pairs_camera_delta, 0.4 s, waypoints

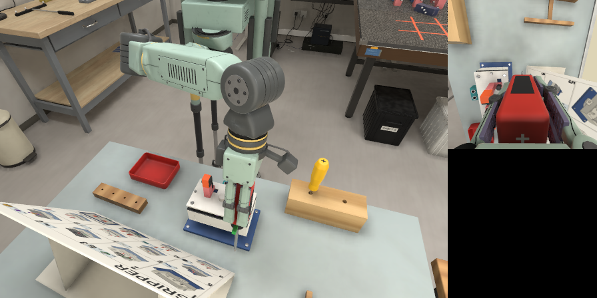R 31 112 505, -4 83 56, -32 52 -79, 41. Base. Camera 631, -2 -72 -70

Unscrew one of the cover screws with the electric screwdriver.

position x=+9 y=-65 z=-25 rotation rx=+4.9 ry=+1.2 rz=-1.4 grip=-10 | base forward=+0 left=+0 turn_left=+0.0
